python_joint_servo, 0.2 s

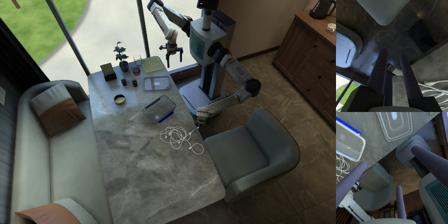R joints 133 15 81 101 98 104 -131, 427 79 1088, 0 0 -100, 0 -100 0, 116. L joints 120 94 45 107 -70 -90 -1, 457 547 728, 0 0 -100, 67 74 0, 35. Torso joints 637. Camera 1035 1133 2218, -25 -49 -84, -86 51 -5
right.servo_j([2.314, 0.263, 1.418, 1.770, 1.714, 1.814, -2.286])
right.gripper.move(0.116)
left.servo_j([2.086, 1.634, 0.783, 1.871, -1.226, -1.569, -0.011])
left.gripper.move(0.035)
torso.move(0.637)

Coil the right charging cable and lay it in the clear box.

left.servo_j([2.081, 1.622, 0.774, 1.863, -1.229, -1.549, -0.018])
left.gripper.move(0.021)
